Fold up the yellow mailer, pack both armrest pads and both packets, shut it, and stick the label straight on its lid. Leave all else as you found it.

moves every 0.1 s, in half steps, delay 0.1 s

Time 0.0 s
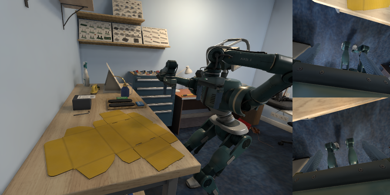C517 R541570493500600501468499595110e538544562 L572551408499600500468500595110e645506390

hold
R500498500 L500498500
R500490500e500490500 L500490500e500490500
R500480500e500480500 L500480500e500480500
R500470500e500470500 L500470500e500470500
R500462500e500462500 L500462500e500464500
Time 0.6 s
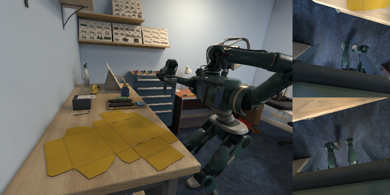C517 R541568493500600501468499595110e538542562 L572549408499600500468500595110e645504391

R500454500e500456498 L500454500e500458502
R500450500e500454498 L500450500e500456502
R500452500e500456498 L500452500e500456502
R500458500e500458500 L500458500e500458500
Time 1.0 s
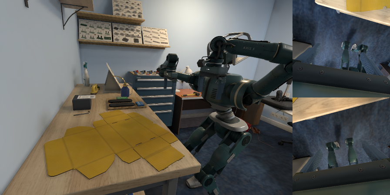C517 R541558493500600501468499595110e538533561 L572539408499600500468500595110e645495391

R500460500e500460500 L500460500e500458500
R500460500e500458500 L500460500e500458500
R500458500e500458500 L500458500e500458500
R500460500e500458500 L500460500e500460500
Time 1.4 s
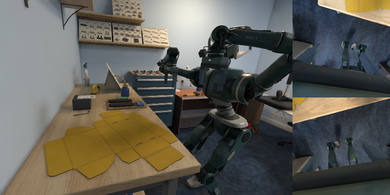C517 R541549493500600501468499595110e538524561 L572530408499600500468500595110e645486391

R500462500e500462500 L500462500e500462500
R500464500e500464500 L500464500e500462500
R500460500e500460500 L500460500e500460500
R500460500e500458500 L500460500e500460500
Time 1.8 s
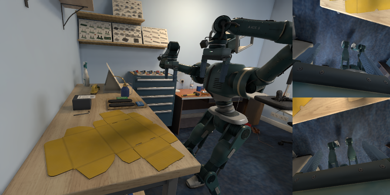C517 R541541493500600501468499595110e538515561 L572521408499600500468500595110e645478391

R500462500e500460500 L500462500e500460500
R500460500e500462500 L500460500e500460500
R500460500e500462500 L500460500e500460498
R500458500e500458500 L500458500e500458500
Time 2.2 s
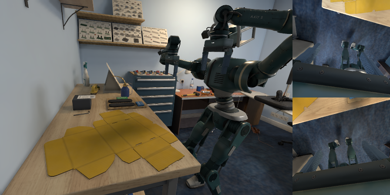C517 R541532493500600501468499595110e538506561 L572513408499600500468500595110e645469391

R500458500e500458500 L500458500e500458500
R500458500e500458500 L500458500e500458500
R500458500e500458500 L500458500e500458500
R500460500e500458500 L500460500e500460500
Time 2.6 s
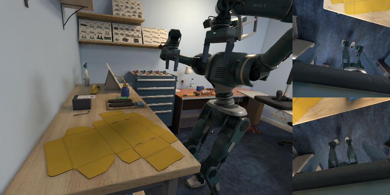C517 R541523493500600501468499595110e538497561 L572504408499600500468500595110e645460391

R500462500e500460500 L500462500e500460500
R500460500e500460500 L500462500e500460500
R500464500e500462500 L500464500e500462498
R500472500e498466502 L500472500e500464496
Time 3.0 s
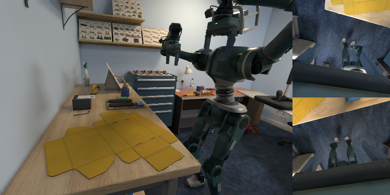C517 R541514493500600501468499595110e538488561 L572495408499600500468500595110e645451391

R500482500e498478502 L500482500e500474496
L500492500
R500498500
hold
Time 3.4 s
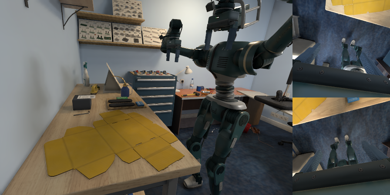C517 R541510493500600501468499595110e538483562 L572491408499600500468500595110e645446390

hold
hold
hold
B505500504
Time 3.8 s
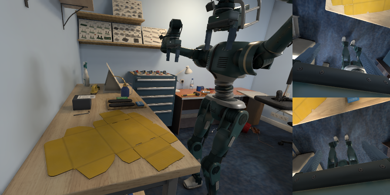C517 R541510493500600501468499595110e538483562 L572491408499600500468500595110e645446390

B516502512
B529503523
B541505533
B550506540
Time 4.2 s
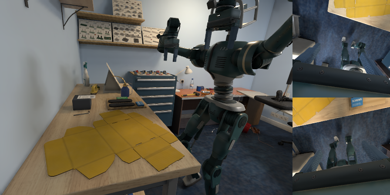C517 R535509485500600501464499593110e530483555 L569490401499600499464500593110e643446388

B557507546
B561508549
B563508551
B562508550
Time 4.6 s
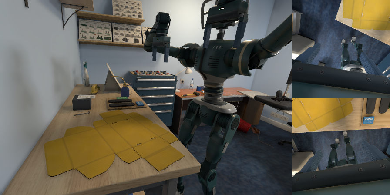C517 R516510458500600501451499587110e503483529 L562491380499600499451500587110e638446378

B558508547
B550507540
B541505533
B530503524
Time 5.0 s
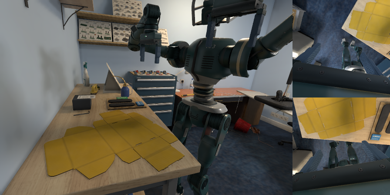C517 R502510430500600501440499580110e479483497 L558491358500600500440500580110e633446366

B517502514
hold
hold
hold
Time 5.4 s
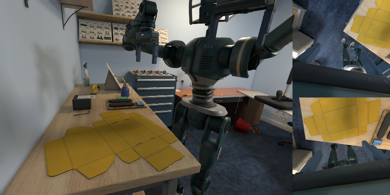C517 R499510422500600501437499578110e472483485 L558491352500600500437500578110e632446362

hold
hold
hold
hold
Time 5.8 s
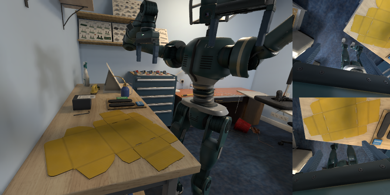C517 R499510422500600501437499578110e472483486 L558491353500600499437500578110e632446362

R508530514512528470460e494494526 L524542494506482504460
R512558524524558440460e488496552 L546586484512466510460
R516562520528572428460e484524554 L560602480514460512460
R520552514530574428460e484554542 L562596480512462510460
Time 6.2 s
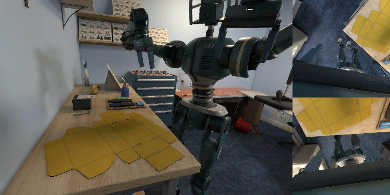C517 R501517426529595508461504592096e471483491 L564503351495600504425493566093e640452360

R520544506534574430460 L564594482512466508460
R518534496534570434460 L564590482510472508460
R516522488532562442460 L558582482508478506460
R512514482530552450460 L550570486506482504460
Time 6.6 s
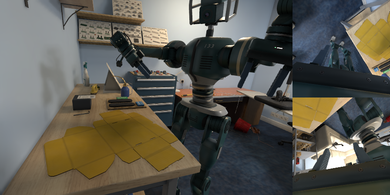C517 R506526426574567500513486598060e468496499 L578523347486598511413482545057e658475356

R508512478530552452460 L546568486506484504460e520680506
R502512468534558446460 L550580484506484504460e516676530
R498510456540564440462 L556596482506484502465e528626552
R490510446544566436500 L550604482504486502500e534580558
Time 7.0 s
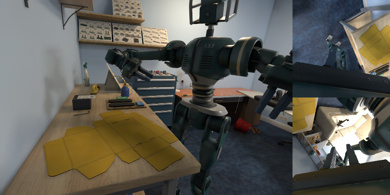C517 R507528420590537478539452578024e468505506 L589539344480597514409476533021e664513358

R482510440546566434500 L530608486
R472514436546566432500 L494606494498502498500
R468516436544562434500 L460594504496510496500e486496486
R466518444540552442500 L442566510494514496500e470478462
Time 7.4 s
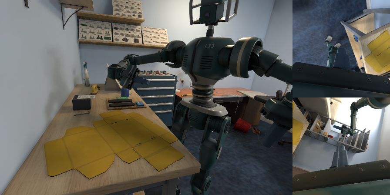C517 R503531407581508442533412534000e470515511 L591563342480597514408476531000e669526367

R470516454532542452500 L438542510494512496500e460474454
R472518458530538456500 L438532510496512496500e450492458
R468522458532542452500 L430530512496512496500
R464528456534544448500 L420526514494514498500
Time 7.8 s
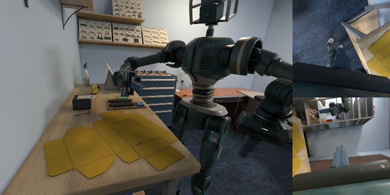C517 R496535396559499419503400503000e471519513 L578573344484598513411481540000e660523359

R460536458538548442500 L410522518494516498500
R456544462542552436500 L400520520494518496500
R454556468544556432500 L390520522492518496500
R454564478546560428500 L386518524492518496500
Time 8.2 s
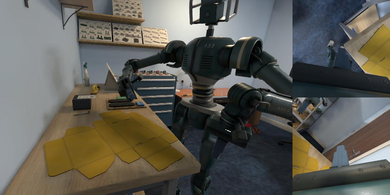C517 R487544387526507404455413481000e472523514 L557578349489599510416485552000e639537356

R460570492548560428500 L386516524494518496500
R468574508550560430500e508524490 L386512524494518496500
R476576522552558430500e508522486 L386510524492516496500
R484578536552560430500e506514484 L386510524492516496500
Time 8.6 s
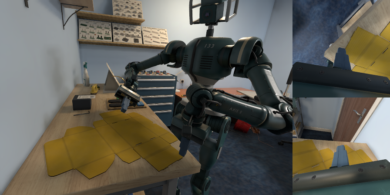C517 R480559387495538408411457487000e474528512 L533582354494600507423491563000e612544357

R492572550552560432500 L384508524494516496500
R502564562554560434500 L386508524494516498500
R510554570556560434500 L384506526494516498500
R518538576556560434500 L384506524496516496500
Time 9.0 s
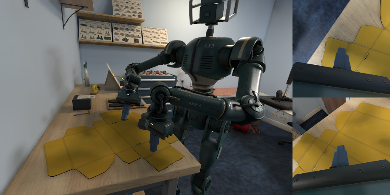C517 R479574398488576436403505523000e475530508 L508583359498600502431497573000e586541362

R524522580556560434500 L402506520496514498500
R532504580554558432500e492482486 L450504510
R532492564546548442500e494486490 L488502502
R518492534526526468500
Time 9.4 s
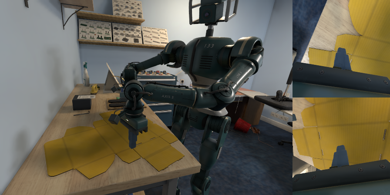C517 R485578415511595472432528568000e474528505 L491584363500600500437501578000e566532372

hold
L500502500500500500500
hold
hold
R500538504 L498534502
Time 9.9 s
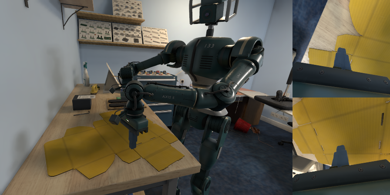C517 R486577418518596478440528575000e474527505 L492584362500600500437500578000e566532372

R502576508 L496566504
R504590508500502500500 L498564504
R502580506 L500536502
R502560504 L500516502
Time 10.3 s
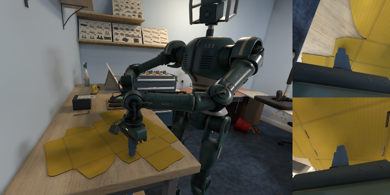C517 R486590419518596478440528575000e476533506 L491594363500600500437500578000e565535375

R500538502
R500532502
hold
hold
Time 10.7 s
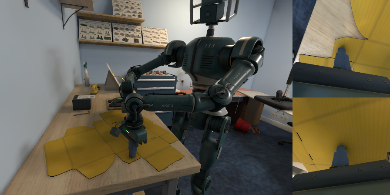C517 R487595419517596477440529575000e478535506 L492596364500600500437500578000e565535376

L498508496
L498510496
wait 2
R500522502 L498510498
R502516500 L498508496
R508514488504502500500 L502508484500502500500
R516514474502504500500 L506508470500504500500
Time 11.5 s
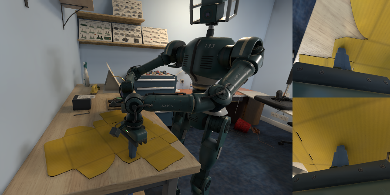C517 R487595419517596477440528575000e477535506 L492596364500600500437500578000e565535376

R524514464500504498500 L510508460500504500500
R526516460500504498500e506506466 L510508458500504500500
R526516460500504498500 L510508460500504500500
R524516462500504498500 L510508464500504500500
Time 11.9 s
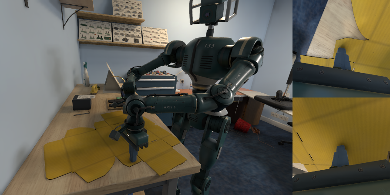C517 R490595414516596478442527577000e478535500 L493596358500600500440500580000e566534374

R518516476 L508508474
hold
R506514496
hold
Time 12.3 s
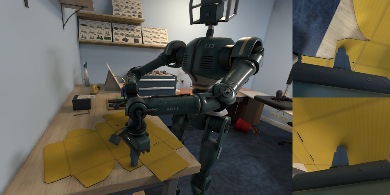C517 R492595409515596478444527578000e479536496 L494596353499600500442499581000e566533372

L502504494
R506522498 L514484482
R504530498 L524466468
R504532498 L524486466
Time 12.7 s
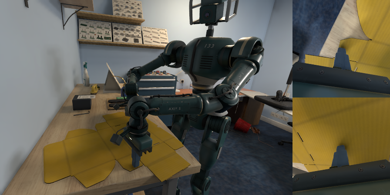C517 R492595409516596477444528578000e479536496 L497593350500600500441500581000e568534371

L516520472
L506534484
L498524496
L490514508
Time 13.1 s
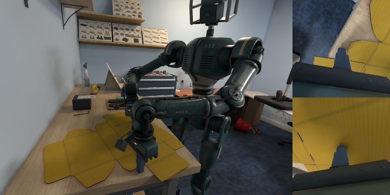C517 R492595409516596477444528578000e479536496 L500595346500600500441500581000e571534368

L486506512
L486500512
L490496506
L490482506508500504500
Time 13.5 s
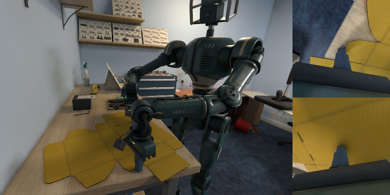C517 R492595409516596477444528578000e479536496 L499596348500600499441501581000e570535370

L488468510514500510500
L484458516520502514500e516494480
L478456524524502516500e512494486
L468458538522502516500e502496496
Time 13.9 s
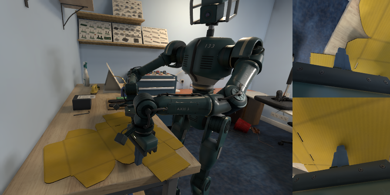C517 R492595409516596477444527578000e479536496 L498589350493599509442489580000e572534367

L460464550518500512500
L452480562512500508500
L448500566
L450518564498500498500
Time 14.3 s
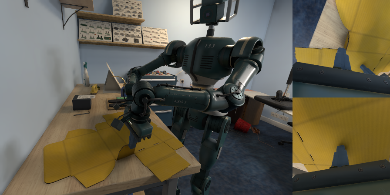C517 R492595409516596477444528578000e479536496 L490581360486597519443476579000e570532368

L456526554494500496500
L466544542494500494500
L474554528494500494500
L484550514492500496500
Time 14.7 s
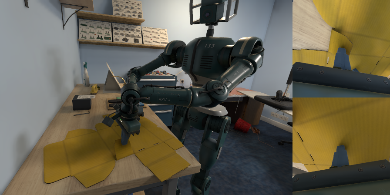C517 R492595409516596477444528578000e479536496 L482588372489598515442481579000e562532377

L492538502492500496500
L496522500
L496502502
L500454508
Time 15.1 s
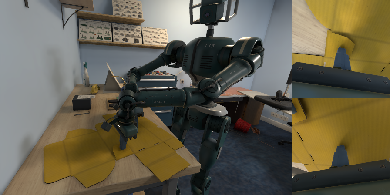C517 R492595409516596477444528578000e479536496 L480594373491599511442486580000e558531382

L510412510500500498500
L530412500
L552436482498500496500
L578470460496500494500e566520442
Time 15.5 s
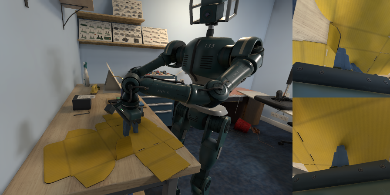C517 R492595409516596477444528578000e479536496 L485577374492599510442487580000e562532376

L596494444494500494500e582526438
L606510436494500494500e592528442
L606514434496500494500
L602522434496500494500
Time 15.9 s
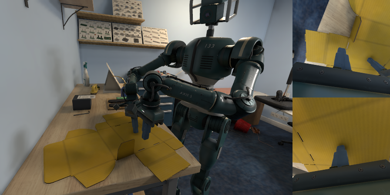C517 R492595409516596477444528578000e479536496 L505575363494600505441493581000e579537364

L598532432496500494500
L596540432496500494500
L590548434496500494500
L566566450496500496500
